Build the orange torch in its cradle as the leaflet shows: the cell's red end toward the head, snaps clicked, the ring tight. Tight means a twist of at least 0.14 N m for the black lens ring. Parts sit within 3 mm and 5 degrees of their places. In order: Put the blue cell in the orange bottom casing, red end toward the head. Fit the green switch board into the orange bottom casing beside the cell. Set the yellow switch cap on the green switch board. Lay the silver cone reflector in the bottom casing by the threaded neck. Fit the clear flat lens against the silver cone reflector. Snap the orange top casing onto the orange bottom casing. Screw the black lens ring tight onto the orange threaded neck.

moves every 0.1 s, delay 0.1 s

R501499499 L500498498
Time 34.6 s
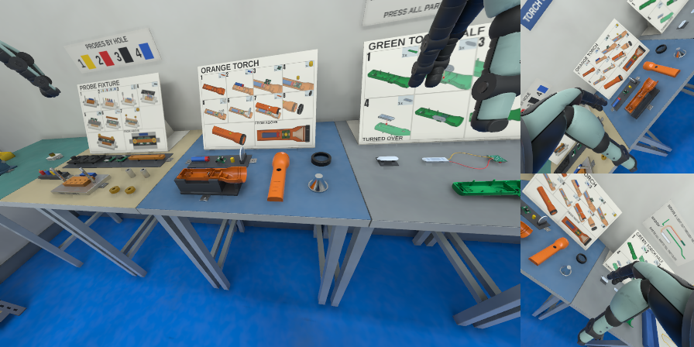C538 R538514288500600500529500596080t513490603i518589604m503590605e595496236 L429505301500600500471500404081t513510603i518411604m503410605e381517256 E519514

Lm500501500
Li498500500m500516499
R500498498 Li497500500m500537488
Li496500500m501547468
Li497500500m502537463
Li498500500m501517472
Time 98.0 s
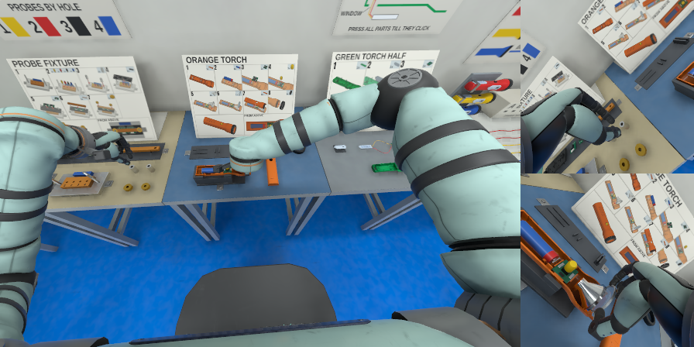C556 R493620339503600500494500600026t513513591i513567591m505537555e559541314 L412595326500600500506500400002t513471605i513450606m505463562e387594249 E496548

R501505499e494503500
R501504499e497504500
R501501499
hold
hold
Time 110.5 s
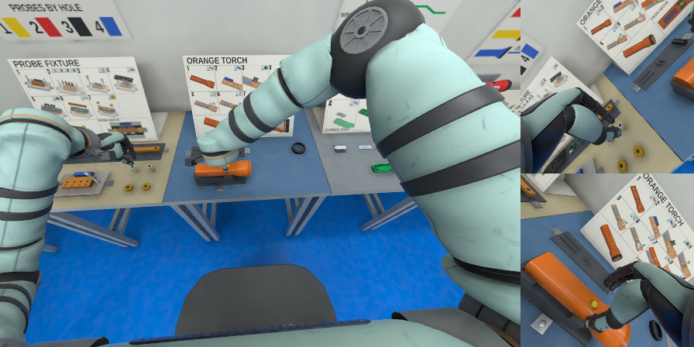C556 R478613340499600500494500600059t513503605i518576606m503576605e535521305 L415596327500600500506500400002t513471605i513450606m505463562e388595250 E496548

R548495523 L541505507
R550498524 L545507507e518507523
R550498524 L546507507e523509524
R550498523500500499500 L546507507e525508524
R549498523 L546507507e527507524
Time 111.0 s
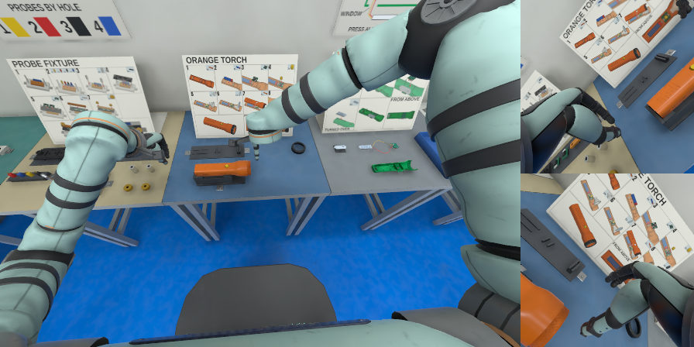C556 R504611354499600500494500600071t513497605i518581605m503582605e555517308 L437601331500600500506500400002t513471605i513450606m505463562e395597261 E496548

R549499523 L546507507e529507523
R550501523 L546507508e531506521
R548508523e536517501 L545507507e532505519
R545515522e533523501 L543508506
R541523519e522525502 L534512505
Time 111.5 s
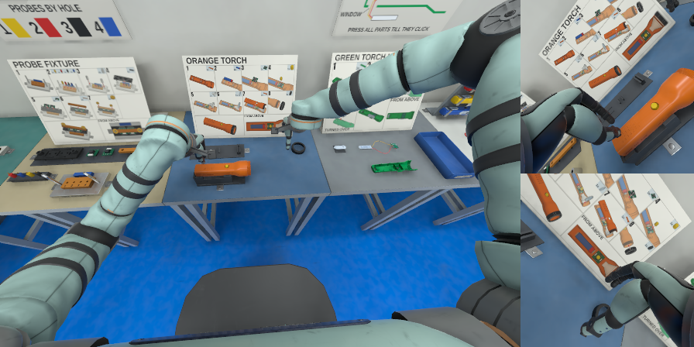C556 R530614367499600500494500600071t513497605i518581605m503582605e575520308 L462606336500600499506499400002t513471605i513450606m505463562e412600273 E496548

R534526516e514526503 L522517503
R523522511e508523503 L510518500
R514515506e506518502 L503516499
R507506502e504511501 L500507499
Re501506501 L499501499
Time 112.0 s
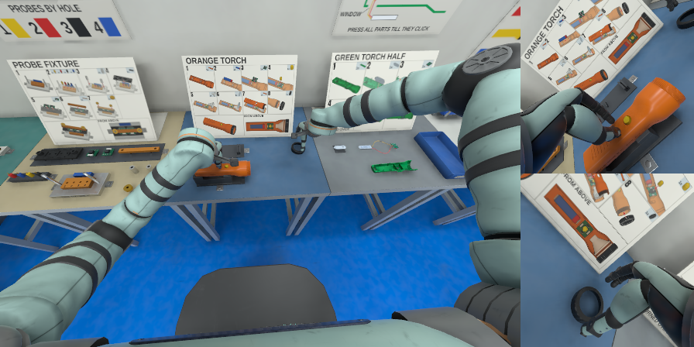C556 R544626374499600500494500600071t513497605i518581605m503582605e583532309 L471615338500600500506500400002t513471605i513450606m505463562e418603274 E496548

hold
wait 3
R499498499 L499499499
R498498499
hold
L499498499
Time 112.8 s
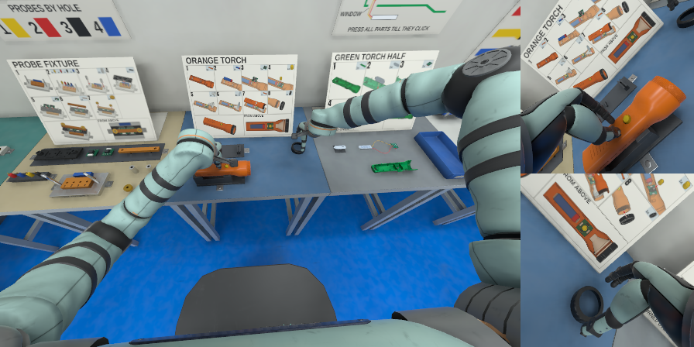C556 R544626374499600500494500600071t513497605i518581605m503582605e583533309 L470615338500600500506500400002t513471605i513450606m505463562e417603274 E496548

hold
hold
L500500498
L500503498
R500498498 L500505499
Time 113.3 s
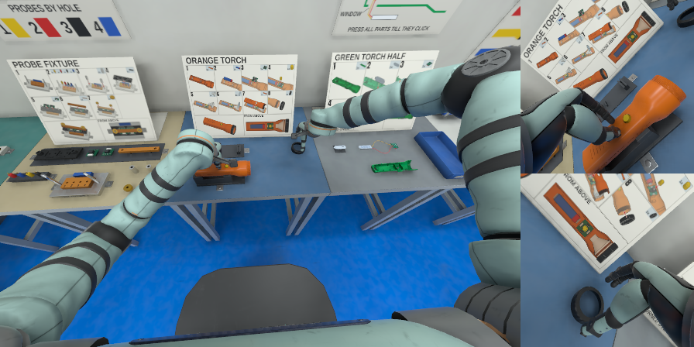C556 R544626374499600500494500600071t513497605i518581605m503582605e583533309 L470616338500600500506500400002t513471605i513450606m505463562e417603274 E496548

L500506499
L500508499
L500510499
L500511499t500500499i500499499
L500511499
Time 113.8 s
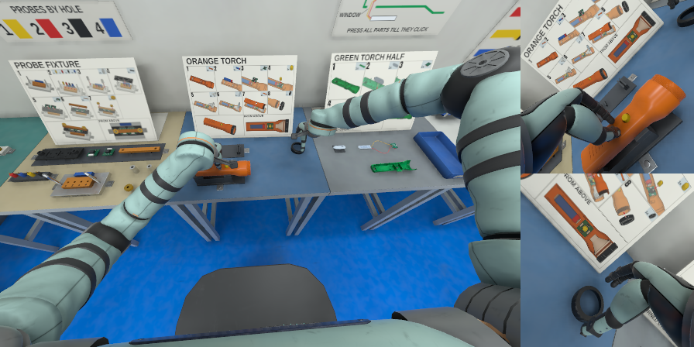C556 R544626375499600500494500600071t513497605i518581605m503582605e583533310 L470617339500600501506501400002t513471605i513450606m505463563e417604274 E496548

Lt500501500
Lt500499500
Lt501494499i501505499m500500499
Lt501489497i501510497m500500497
Lt502487496i502512496
R499502501 L499511500m500500497
R499508502500499499500 L499511501500500501500t502490497m500500497
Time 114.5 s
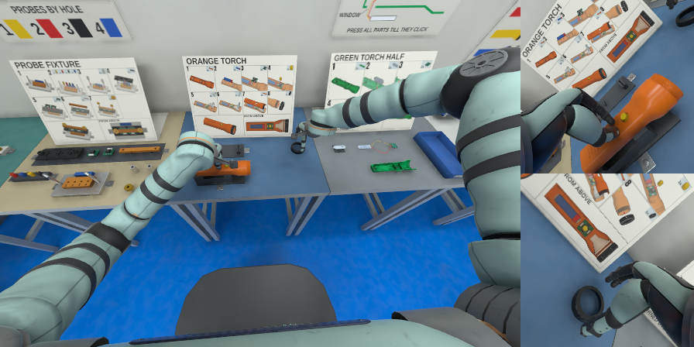C556 R544626375499600500494500600071t513497605i518581605m503582605e583533311 L470617339501600500506500400000t512469603i514457602m505463560e417604275 E496548

R499513503 L499511502
R499513503 L499511503i500502499m500500497
L499512503
Lm500500497
hold
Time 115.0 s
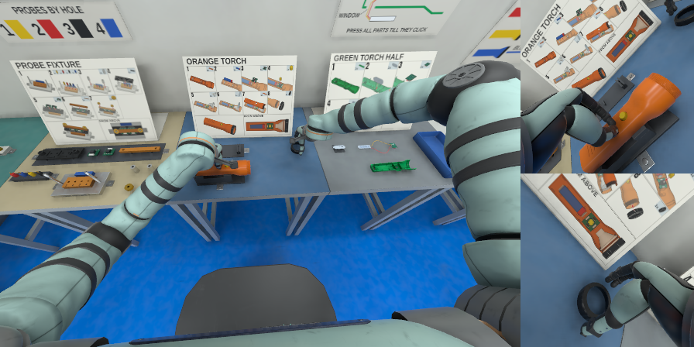C556 R543631376500600500493500600071t513497605i518581605m503582605e581537312 L470617339500600500506500400000t512468603i515459602m505463556e417604275 E496548

R499498502 Lm500500498
R499495503 Lm500499498
R500500503
R499510503499500500500
R499514503
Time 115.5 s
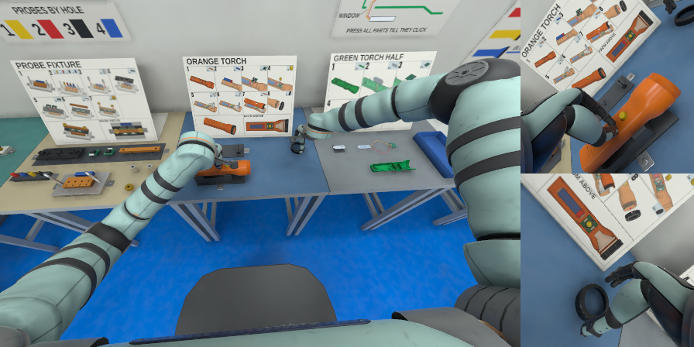C556 R544630376500600500493500600071t513497605i518581605m503582605e581537312 L470617339500600500506500400000t512468602i515458602m506462553e417604276 E496548

R499511502
R499506502
Ri500499500m500499500
Rt500506500i500494500m500493500
Rt500511500i500489500m500488500
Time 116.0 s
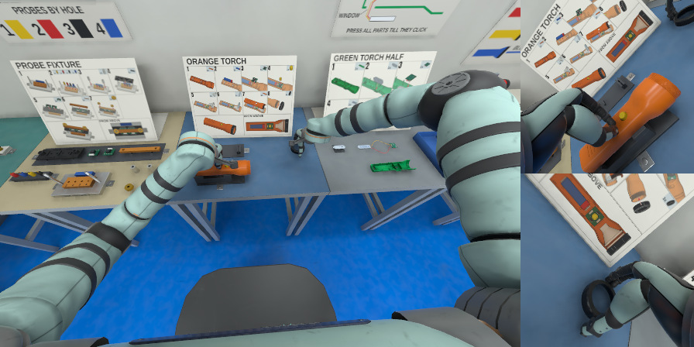C556 R543635376500600500493500600071t513497605i518581605m503582605e580541313 L470617339500600500506500400000t512468603i515459602m506462553e417604275 E496548

Rt500511500i500489500m500489500
Rt499503500i500496500m500495500
Rm501500500
Rt500507500i500496500m500499500
Rt501515500i500492500m500497500
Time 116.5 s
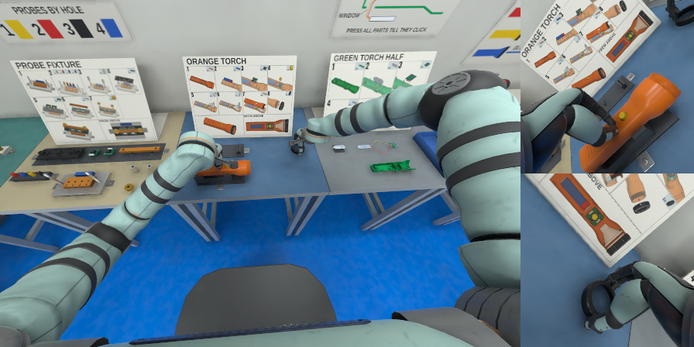C556 R543635376500600500493500600055t513504605i518572606m503571605e580541313 L470617339500600500506500400000t512468603i515459602m506462553e417604275 E496548

Rt502517499i499490500m500495500
R499495501t501516498i499489499m500494499
R499489501i499488499
R496478499500500502500m500494499
R492467495499501505500t501516499i500489499
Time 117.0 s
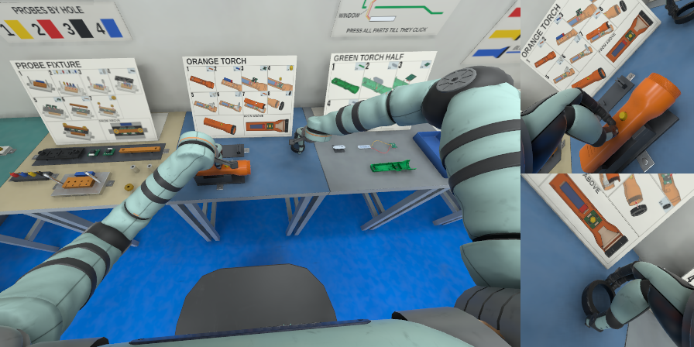C556 R543632376500600500493500600051t513507605i518571606m503571605e581539313 L470617339500600500506500400000t512468603i515459602m506462553e417604275 E496548

R487468489498501512500
R483476485497501519500
R480487482496501526500
R478497480495501532500
R477502479495502535500
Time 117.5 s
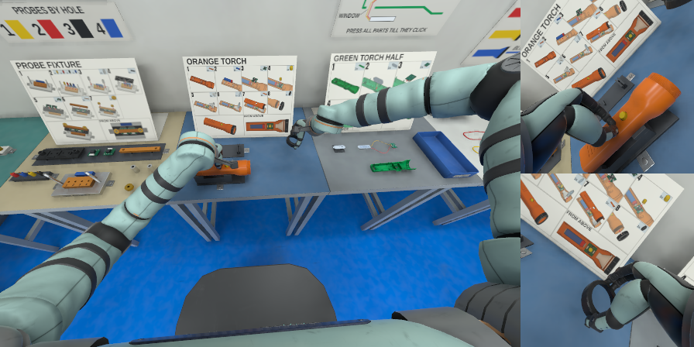C556 R535618369472596497495502600051t513506605i518571605m503570605e593533308 L470617339500600500506500400000t512468602i515459602m506462553e417604276 E496548

R477504478495502537500
R476504477495502538500
R476504478495502537500e524577468
R476505479495502536500e513581464
R477506479496503536500
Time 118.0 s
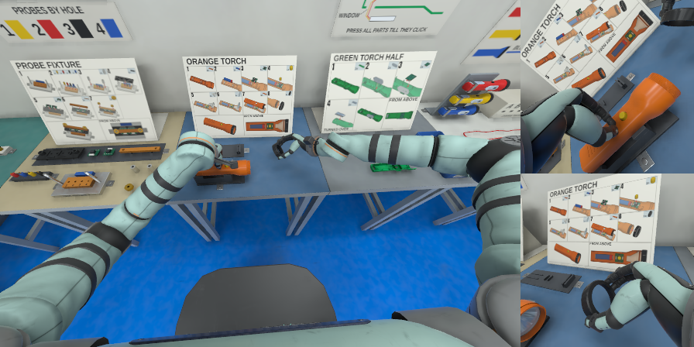C556 R520618355419557491495508600051t513506605i518571605m503570605e610563296 L470617339500600500506500400000t512468602i515459602m506462553e417604275 E496548

R479507481496503533500
R479510483496503528500
R479514485498502521500
R479517488498502514500
R479513493499501507500
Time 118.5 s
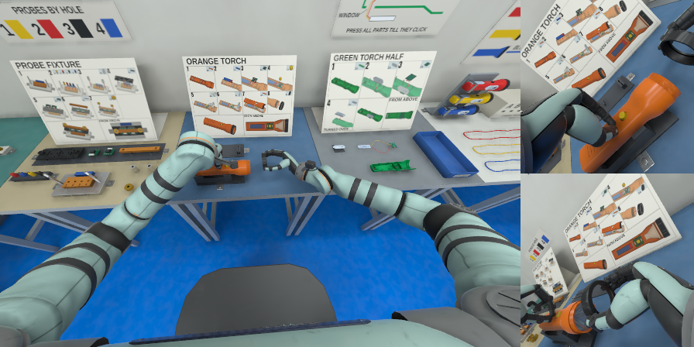C556 R508620344401507493493512599051t513506605i518571605m503570605e606594281 L470617339500600500506500400000t512468602i515459602m506462553e417604276 E496548

R480507497
R487503500499500501500
hold
hold
R499500502
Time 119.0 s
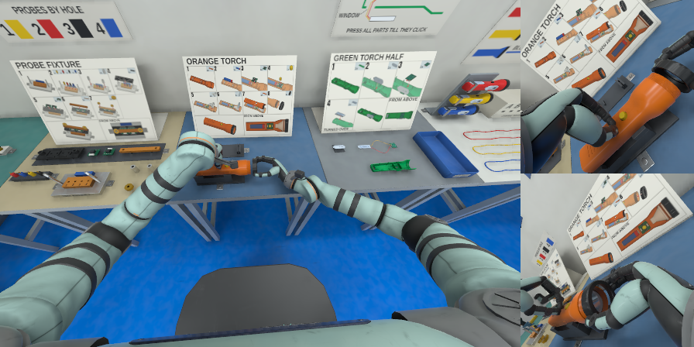C556 R500624341400500493493512599051t513506605i518571605m503570605e599602278 L470617339500600500506500400000t512468602i515459602m506462553e417604276 E496548

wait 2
R498502503500500499500
R496502504500500498500
R494501503
R493501502
R493501502
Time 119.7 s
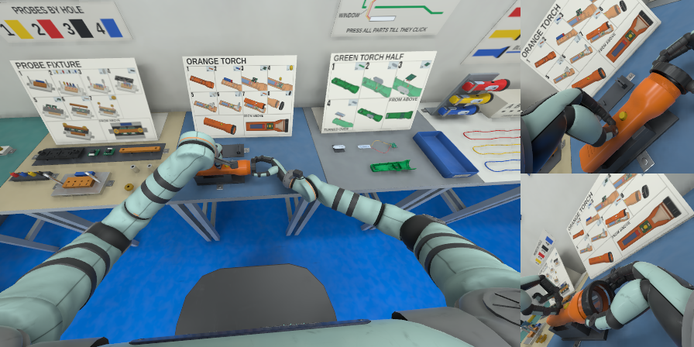C556 R499624342400501493494512599051t513506605i518571605m503570605e598602279 L470617339500600500506500400000t512468602i515459602m506462553e417604276 E496548

R493500502499501500500
R494500502496501500500
R495501502488500499500
R497501502468500498500
R497500502451500497500
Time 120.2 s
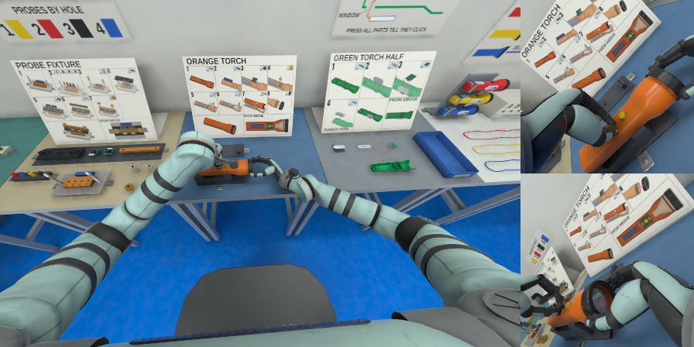C556 R496624342400501494494521598051t513506605i518571605m503570605e596603279 L470617339500600500506500400000t512468602i515459602m506462553e417604276 E496548

R497501502445500496500
R497501502443499495500 L498513503
R498501502443499495500
R498501502443500496500
R497501502443500496500t503518498i499491499m500496499
